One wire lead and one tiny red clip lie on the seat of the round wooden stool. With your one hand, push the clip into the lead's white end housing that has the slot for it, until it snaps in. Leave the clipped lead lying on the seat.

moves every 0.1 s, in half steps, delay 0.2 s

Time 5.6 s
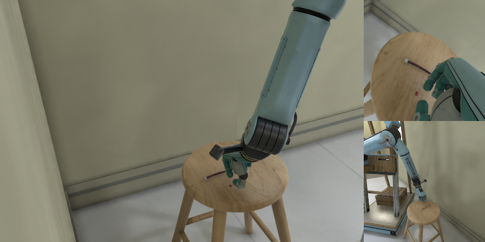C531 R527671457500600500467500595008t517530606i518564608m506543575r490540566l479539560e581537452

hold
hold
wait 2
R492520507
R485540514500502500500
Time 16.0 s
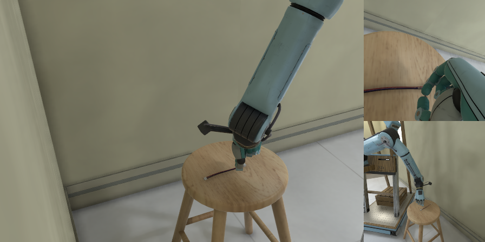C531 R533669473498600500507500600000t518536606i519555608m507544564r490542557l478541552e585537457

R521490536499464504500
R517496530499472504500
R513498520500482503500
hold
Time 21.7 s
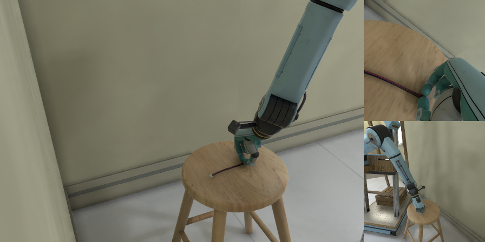C531 R538677483499600491463508592000t517536607i519554607m507544564r490542557l478541552e595539469

Rt501503498
Rt500501500i500499500
Rt500499500i500501500
hold
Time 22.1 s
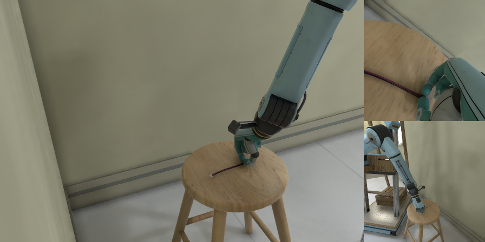C531 R538677483499600491463508592000t517536607i519554608m507544564r490542557l478541552e595539469

Rt500498500i500502500
Rt500496500i499506500m500499504r500499503l500500502
Rt501493501i499509500m500500506r500497503l500499503
Rt500492501i498509500m500499507r500499506
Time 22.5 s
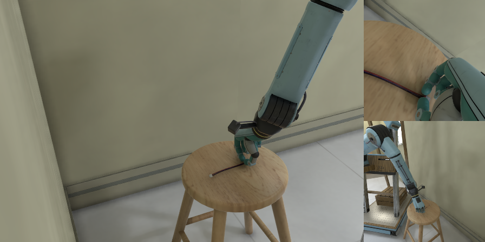C531 R538677483499600491463508592002t517534607i519557608m507544565r490541558l478541552e595539469

Rt500495500i499506500m499500506l501498503
Rt500499499l501499503
Rt500500499r500500502l501499503
Rm500500501r500500502l500500502
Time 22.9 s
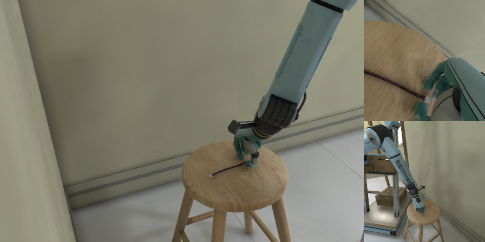C531 R538677483499600491463508592013t517527607i517566608m506543573r490540564l479539556e595539469

Rl500500502
hold
hold
R501494498
R501488498502500501500
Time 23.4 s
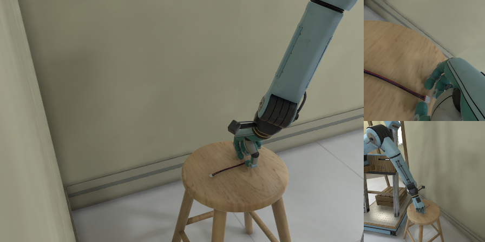C531 R538677483499600491463508592013t517527607i517567608m506543574r490540566l479539559e595539469

R506480502510500500500
R509476504518494499500
R509480504518464499500
R505488504513430500500
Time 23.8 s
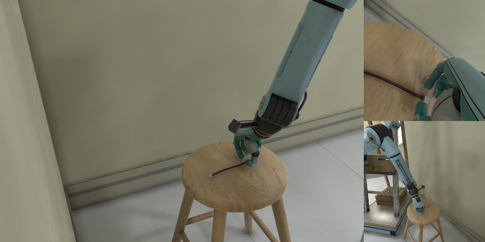C531 R538675484499600493462506592013t517527607i517567608m506543574r490540566l479539559e595537468

R503494502507402500500
R503496500502388501500
R502498497500382500500
R502498497499380502500
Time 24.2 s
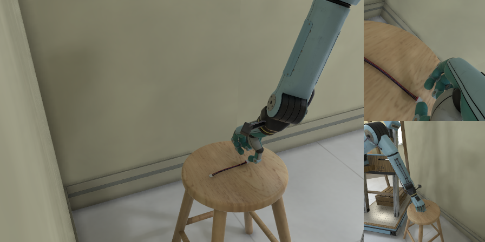C531 R539673485500600500432500573013t517527607i517567608m506543574r490540566l479539559e602536474

R504498498499380502500
R504498501499380502500
R506498502500380500500
R506496505502386501500e605608564
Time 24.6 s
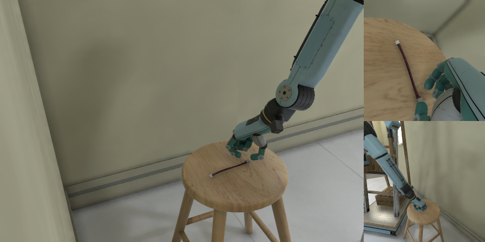C531 R538674484500600500402500517013t517527607i517567608m506543574r490540566l479539559e618542486

R507496508500416503500e572586541
Re540556523
R502496504499480502500
hold
